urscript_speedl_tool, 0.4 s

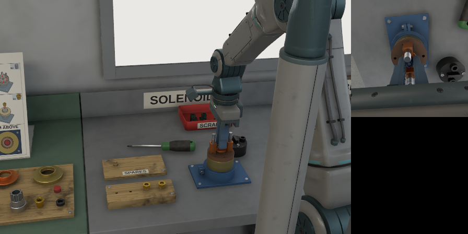R 137 624 1044, 0 100 0, -20 0 98, 13. Base. Camera 730, 1 47 88, 100 -3 0

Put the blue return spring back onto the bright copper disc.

speedl(in_tool([0.001, 0.000, 0.001, 0.00, 0.00, 0.00]), a=5)
rq_move(190)
set_base([0.000, 0.000, 0.000])
